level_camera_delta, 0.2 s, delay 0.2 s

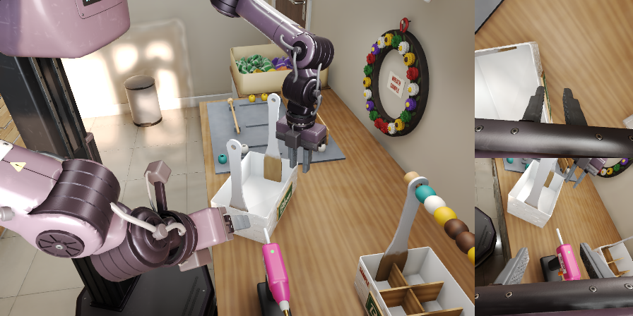R -47 417 393, 40 63 67, 88 -46 -10, 74. L 132 520 699, 3 100 0, 77 -2 -63, 26. Base. Camera 656, -3 57 82, 100 5 0

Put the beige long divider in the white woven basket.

R500500501 L543481597509568488500
